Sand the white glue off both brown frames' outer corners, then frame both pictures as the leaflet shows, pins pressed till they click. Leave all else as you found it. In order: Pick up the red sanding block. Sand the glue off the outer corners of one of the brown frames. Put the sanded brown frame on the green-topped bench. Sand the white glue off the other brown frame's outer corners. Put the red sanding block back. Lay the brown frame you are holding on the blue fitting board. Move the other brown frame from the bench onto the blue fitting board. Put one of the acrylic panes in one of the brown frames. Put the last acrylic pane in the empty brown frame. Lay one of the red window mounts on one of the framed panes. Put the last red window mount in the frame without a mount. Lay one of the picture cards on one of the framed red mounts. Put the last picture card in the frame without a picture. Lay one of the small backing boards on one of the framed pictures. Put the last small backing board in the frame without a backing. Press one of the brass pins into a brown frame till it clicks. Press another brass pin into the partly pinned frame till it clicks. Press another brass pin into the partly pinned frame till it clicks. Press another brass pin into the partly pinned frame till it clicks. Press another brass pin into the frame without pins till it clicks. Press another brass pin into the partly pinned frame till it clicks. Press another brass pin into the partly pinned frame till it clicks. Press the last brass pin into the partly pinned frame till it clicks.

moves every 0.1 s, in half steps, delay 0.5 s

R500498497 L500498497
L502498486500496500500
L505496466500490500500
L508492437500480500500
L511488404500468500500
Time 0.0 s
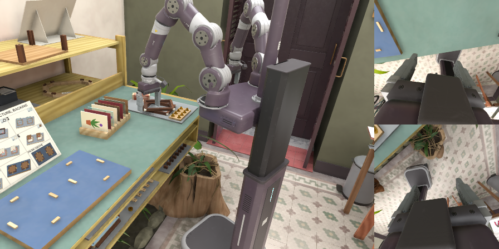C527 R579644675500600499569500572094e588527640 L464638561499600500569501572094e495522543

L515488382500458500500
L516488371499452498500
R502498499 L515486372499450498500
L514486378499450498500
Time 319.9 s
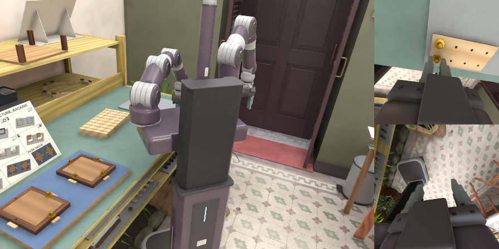C527 R587655609500600500593500537071e566541573 L500683642500600500538500592020e485584588

L499500498500500500481
hold
hold
hold
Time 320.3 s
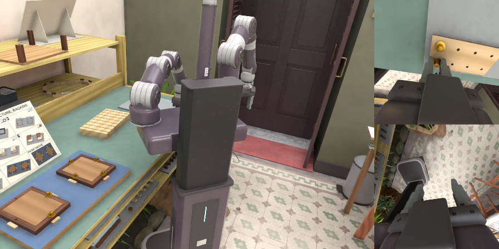C527 R587655609500600500593500537071e566541573 L500687642500600500538500592020e486587589

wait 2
L498488497
L498474497
L498468497
L493468490
L472466476
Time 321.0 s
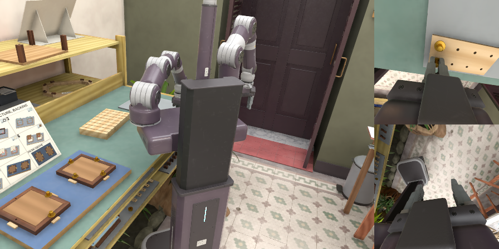C527 R587655609500600500593500537071e566541573 L500687642500600500538500592011e486588589

L451466457
L425474436
L408484419
L401492414
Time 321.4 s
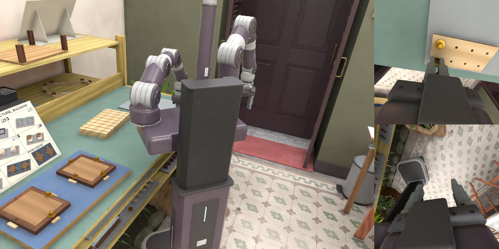C527 R587655609500600500593500537071e566541573 L500682642500600500538500592012e485584588

L398494413
L398494413
L396492410
L397492412
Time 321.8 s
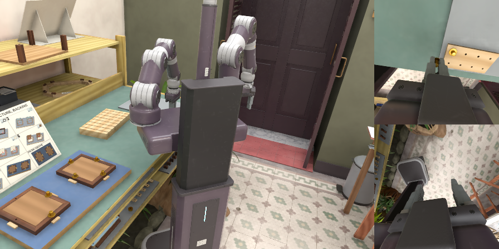C527 R587655609500600500593500537071e566541573 L487676631500600501539499592012e480572584

L397494412
L400494412
L399494411
L397494412
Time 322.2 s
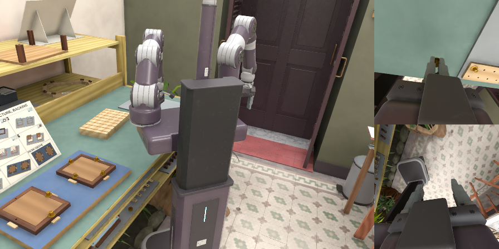C527 R587655609500600500593500537071e566541573 L466675613500600501539499592012e467561576

L397494412498500501500
L398494413
L399494411
L403494410
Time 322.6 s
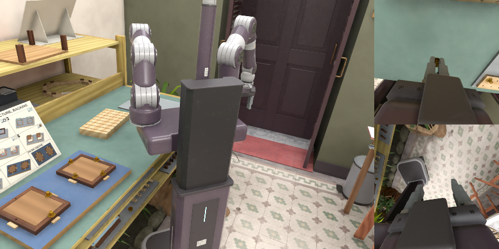C527 R587655609500600500593500537071e566541573 L444674595500600501539499592012e454555567

L408494406498500501500
L417494398
L427494392
L437494385
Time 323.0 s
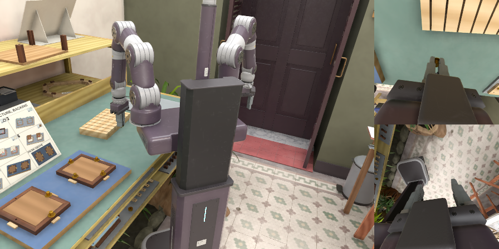C527 R587655609500600500593500537071e566541573 L422673576501600500539499592012e439552556

L443494380498500501500
L449496378
L451496377
L451496377
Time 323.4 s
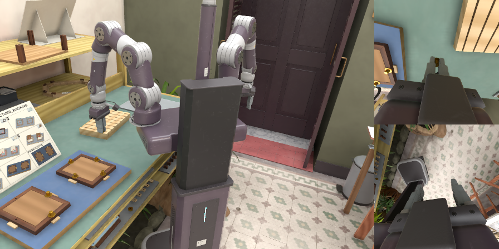C527 R587655609500600500593500537071e566541573 L404672555501600501539499592012e426551543

L450496375498500501500
L450498375
L450498375
L451498377
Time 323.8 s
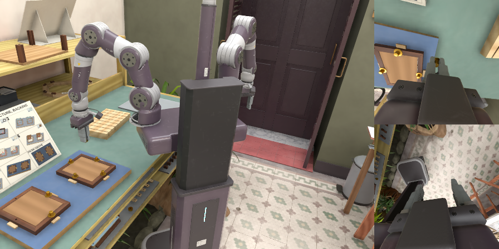C527 R587654609500600500593500537071e566541573 L392671530501600501539499592012e419551526

L451498377
L450498375
L451498377
L451498374498500501500
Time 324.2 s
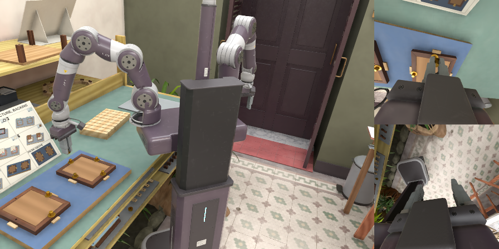C527 R587654609500600500593500537071e566541573 L381671503501600501539499592012e415553509

L451500377
L455502386
L462504401
L473504433
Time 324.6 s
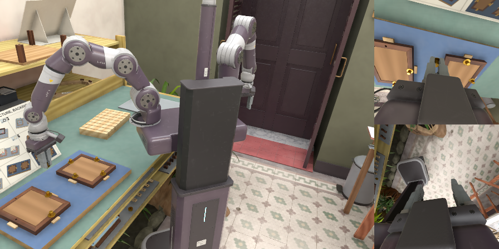C527 R587654609500600500593500537071e566541573 L371671477501600501539499592012e411559495

L484504462
L495502484
hold
hold
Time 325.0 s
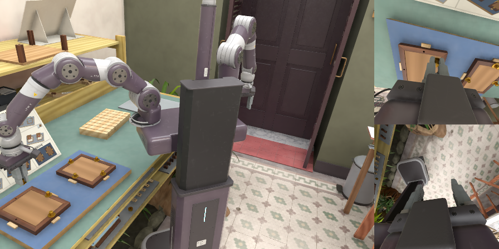C527 R587654609500600500593500537071e566541573 L361671451501600501539499592012e407570481

hold
hold
hold
L502498503
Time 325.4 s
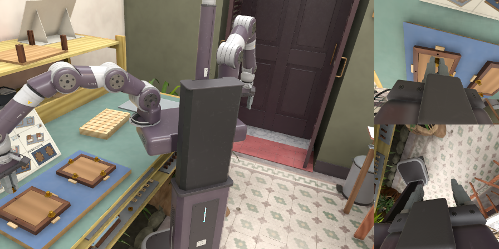C527 R587654609500600500593500537071e566541573 L358672444501600500539500592012e406577476

hold
L502496503
hold
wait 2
L500512507501500502500
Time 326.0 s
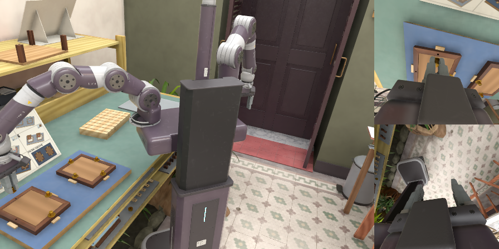C527 R587654609500600500593499537071e566541573 L358672444501600500539500592012e406577476

L500524510
L499522506
L500516503
L501514502
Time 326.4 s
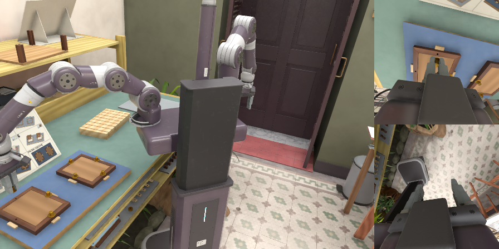C527 R587654609500600500593499537071e566541573 L358672444501600500539500592012e406576476

L503514500
L503514500
L502512503
L501506502
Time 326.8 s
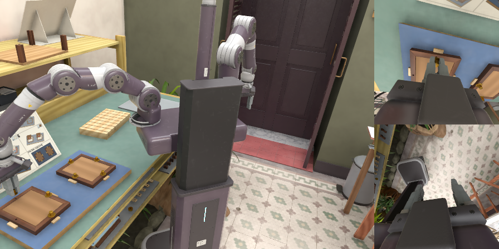C527 R587654609500600500593499537071e566541573 L358676445500600500539500592012e405579476

hold
hold
hold
L502516503
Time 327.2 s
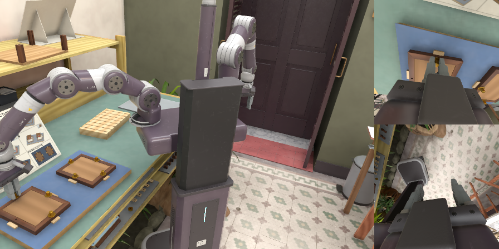C527 R587654609500600500593500537071e566541573 L358680445500600500539500592012e404581475

L502526503
L502528503
L502534503
L502536503
L501538502
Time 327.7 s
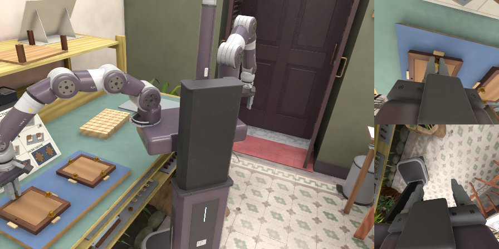C527 R587654609500600500593500537071e566541573 L358680445500600500539500592012e404582475

hold
hold
hold
L502516503502500499510
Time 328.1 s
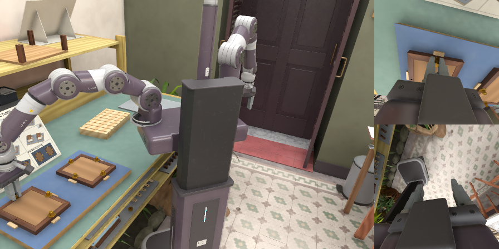C527 R588655609500600500593500537071e566541574 L358681445499600500539501592012e404583475

L502502503502500499508
L498500497
L498494497
L499470498
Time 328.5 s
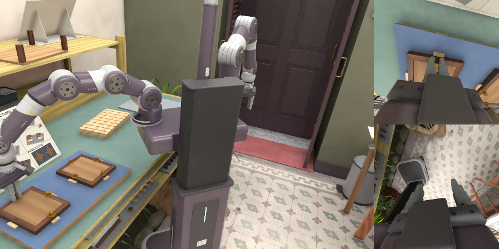C527 R588655609500600500593500537071e566541574 L358682445499600500539501592012e404584475

L502446503
L510456520
L519480543
L529490573
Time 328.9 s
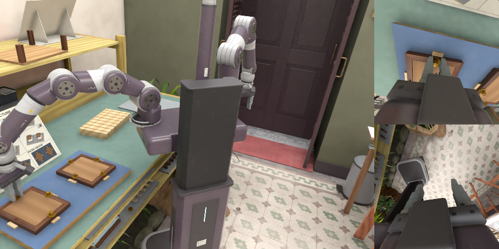C527 R587654609500600500593500537071e566541573 L358682445500600500539500592019e404583475

L540490597499500498500
L549492616
L552492623
L552494623
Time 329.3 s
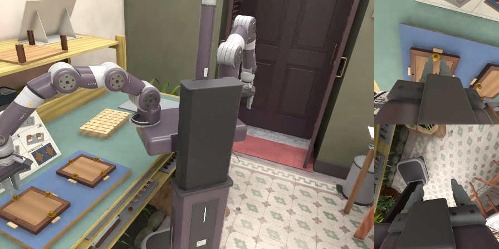C527 R587654609500600501593499537071e566541573 L359674446499600500539500592020e406576476

L552498623
L552500623
L552498623
L553498625
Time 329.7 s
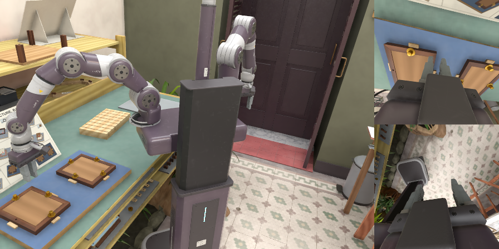C527 R587654609501600501593499537071e566541573 L366673466499600499539501592020e409565487

L552498623502500499500
L552500623
L549500623
L549502623
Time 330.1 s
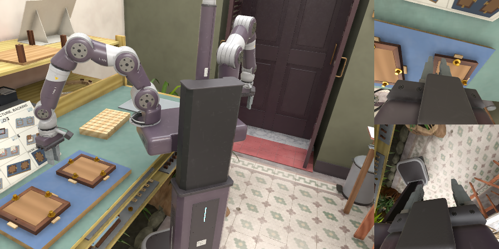C527 R587654609500600500593499537071e566541573 L377673493499600499539501592020e412557502

L553502625502500499500
L555502621
L557500617
L568502612
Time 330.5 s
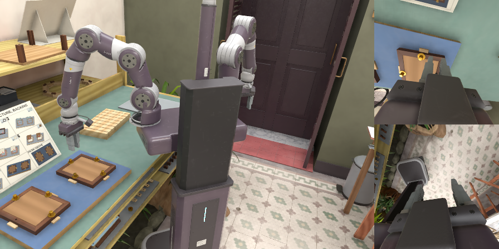C527 R587654609500600500593499537071e566541573 L388672520499600499539501592020e417552518

L577502607
L585502601502500499500
L592502596
L595502594
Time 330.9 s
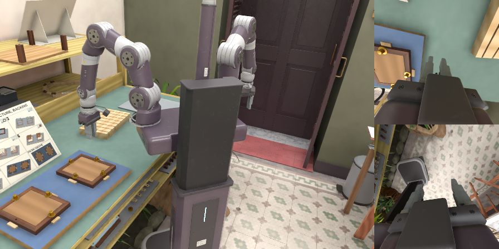C527 R587654609500600500593499537071e566541573 L399673546499600499539501592020e422552536

L595502594
L594502597
L593502595
L595502594
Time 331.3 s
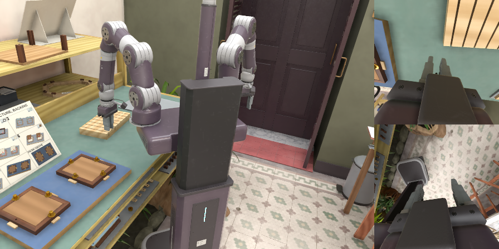C527 R587654609500600500593499537071e566541573 L415673570499600499539501592020e433552551

L596502596
L595502594
L594502597502500499500
L594502597
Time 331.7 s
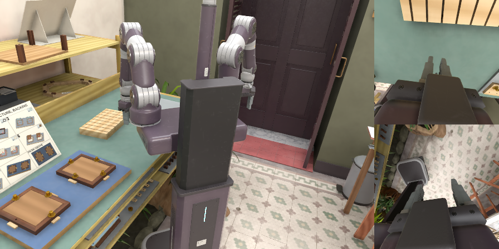C527 R587655609500600500593499537071e566541573 L435674590499600499539501592020e446554564

L593502595
L595502594
L592502591
L580508580
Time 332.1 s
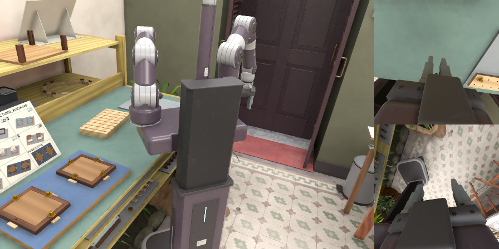C527 R587655609500600500593500537071e566541573 L455674611499600499539501592020e460559574

L563514565
L540516540
L519514518
L506508505
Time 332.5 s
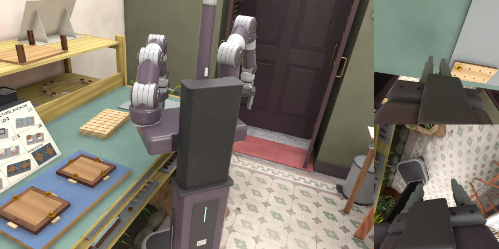C527 R587655609500600500593500537071e566541573 L475675632499600499538501592020e472570583

hold
hold
L499500498
hold
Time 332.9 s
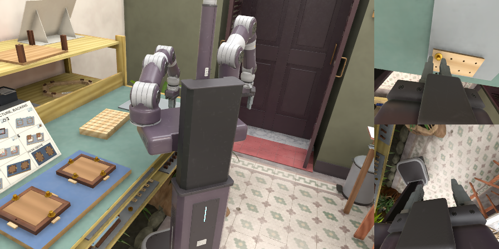C527 R587655609500600500593500537071e566541573 L489678646499600499538501592020e479582589

L499508496
L499516496
L499526496
L500528497
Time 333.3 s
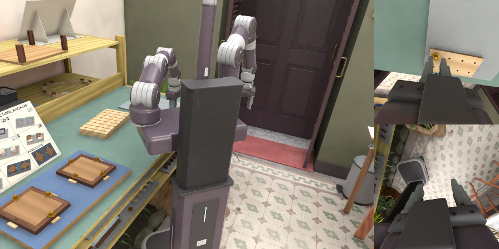C527 R587655609500600500593500537071e566541573 L490679646500600500538500592020e480584590

L499526496
L499518496
L499508498
hold
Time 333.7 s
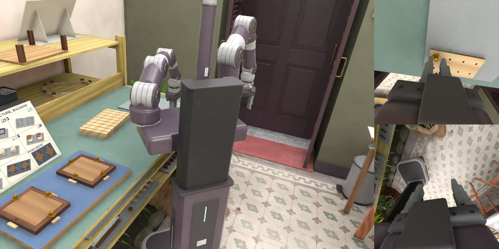C527 R587655609500600500593500537071e566541573 L490681646500600500538500592020e480585590

hold
L499500498500500500481
hold
hold
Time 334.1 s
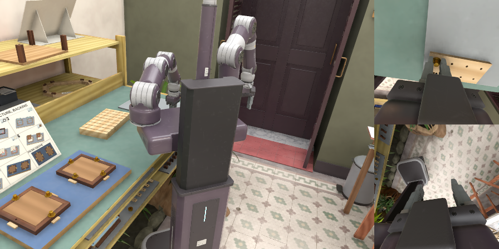C527 R587655609500600500593500537071e566541573 L490687646500600500538500592020e480589591

hold
hold
hold
L499488496
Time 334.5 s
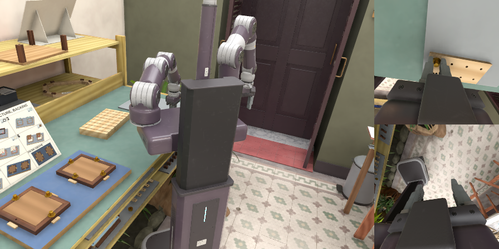C527 R587655609500600500593500537071e566541573 L490687646500600500538500592012e480590591

L498476497
L496470495
L492468489
L474466472
L455466453
L433474430
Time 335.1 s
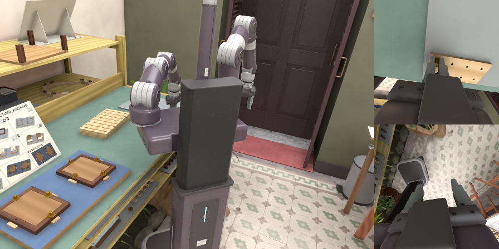C527 R587655609500600500593500537071e566541573 L490686646500600500538500592011e480589591

L416486413
L407490405
L407492405
L407492402
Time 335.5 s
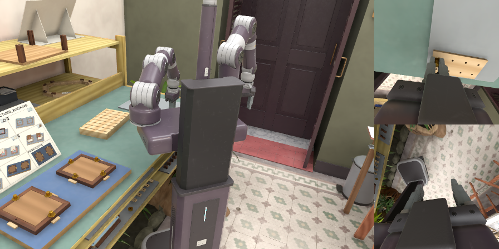C527 R587655609500600500593500537071e566541573 L488680644500600500538500592011e478581589

L407494402
L407494402
L406494403
L407492405
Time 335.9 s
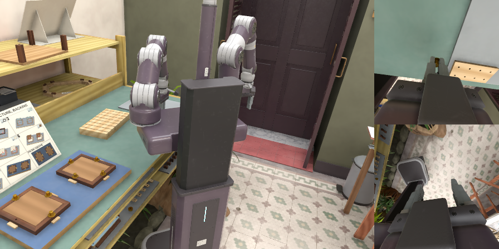C527 R587655609500600500593500537071e566541573 L471676627500600501539499592011e469567581

L407494402498500501500
L408494404
L407494405
L407494405498500501500
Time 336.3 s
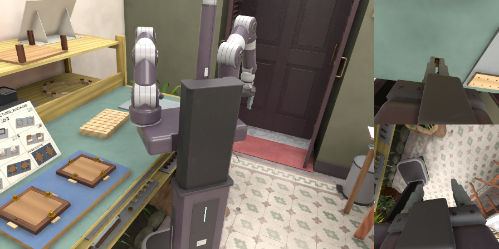C527 R587655609500600500593500537071e566541574 L451675606500600501539499592011e457558571

L407494402
L410494402498500501500
L414494402
L421494397
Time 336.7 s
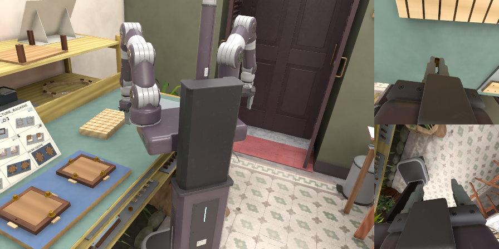C527 R587655609500600500593500537071e566541573 L432674586500600501539499592011e444554561

L432494391
L446494383
L459494374498500501500
L467494372
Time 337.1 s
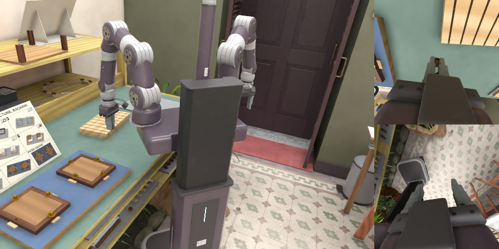C527 R587655609500600500593500537071e566541573 L412673565501600501539499592011e430552548

L472496371
L472498369
L472500369
L471500370498500501500
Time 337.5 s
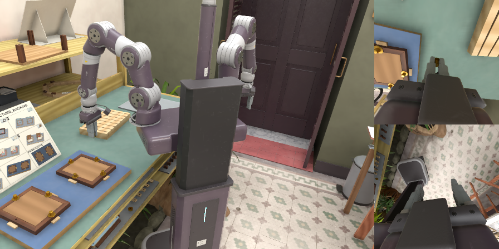C527 R587655609500600500593500537071e566541573 L397672542500600501539499592011e422551532

L472498371
L472498369
L471498367
L472500369
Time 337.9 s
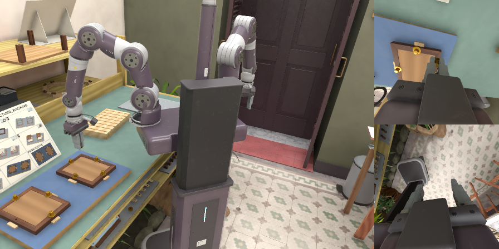C527 R587654609500600500593500537071e566541573 L391671515500600501539499592011e418551514

L472500369
L471500370
L471498370
L472498369
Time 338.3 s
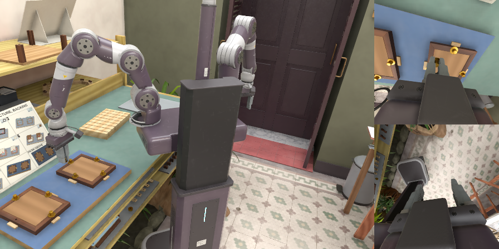C527 R587654609500600500593500537071e566541573 L385671487500600502538499592011e417554497

L473500373
L475502382498500501500
L478504397
L485506429
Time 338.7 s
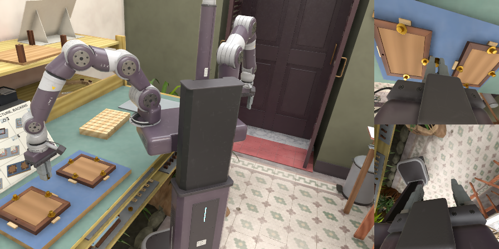C527 R587654609500600500593500537071e566541573 L379671459500600501538499592011e416561482

L492506459
L497502482
hold
hold
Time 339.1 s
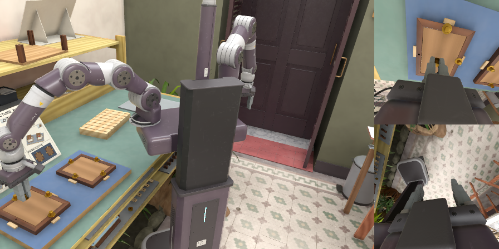C527 R587654609500600500593500537071e566541573 L374671432501600501538499592011e414573468

hold
L500514503
L501528504
L501528504
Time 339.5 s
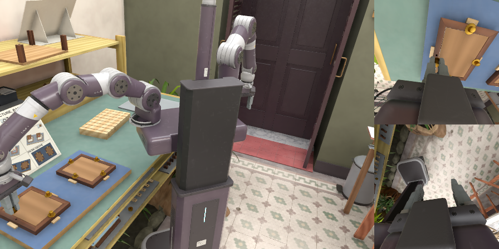C527 R587654609500600501593500537071e566541573 L371673421500600500538499592011e414581463

L502522503
L502518503
L501514502
L501508502
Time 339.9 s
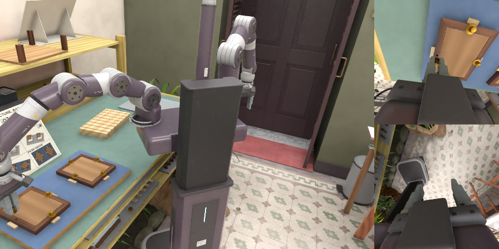C527 R587654609500600500593500537071e566541573 L371674421500600500538500592011e413582463

hold
hold
L501506502500500500500
hold
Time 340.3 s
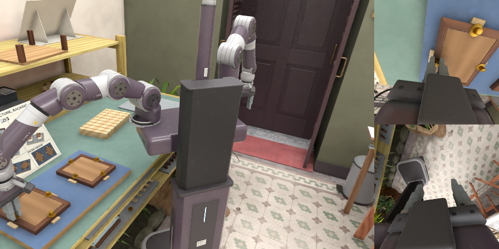C527 R587654609500600501593499537071e566541573 L371679421500600500538500592011e413586462

hold
L501516502
L501526502
L501530502
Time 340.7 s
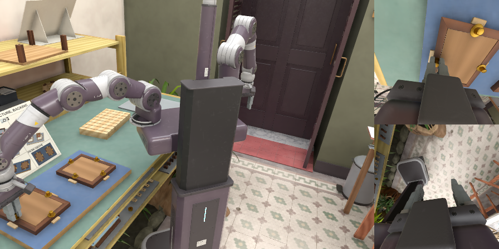C527 R587655609500600500593500537071e566541573 L371680421500600500538500592011e412586462

L501534502
L500538503
L500540503
L500538503
hold
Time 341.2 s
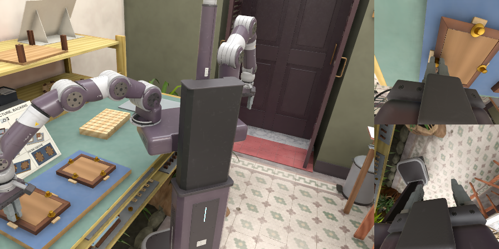C527 R587655609500600500593500537071e566541573 L372680421500600500538500592011e412587462

hold
L501518502502500499510
L501502502502500499509
L500500500
